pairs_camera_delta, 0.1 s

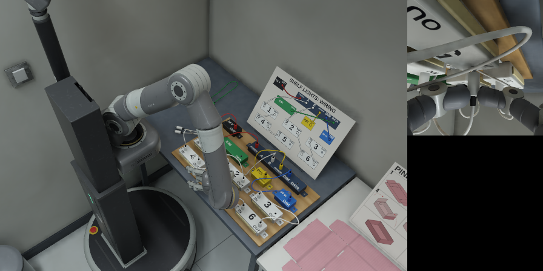R 35 154 1566, -11 -17 98, -99 10 -10, 6, tips 0 -17 158, 30 95 176, 0 12 160, -30 95 176. Base. Camera 2187, 0 -64 -76

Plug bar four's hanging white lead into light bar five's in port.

position x=+0 y=+3 z=+3 rotation rx=-0.1 ry=+0.0 rz=+0.0 grip=-6 thumb thumb_x=+0 thumb_y=+15 thumb_z=-8 index index_x=+0 index_y=+0 index_z=+0 middle middle_x=+0 middle_y=-24 middle_z=-16 ring ring_x=+0 ring_y=+0 ring_z=+0 | base forward=+0 left=+0 turn_left=+0.0
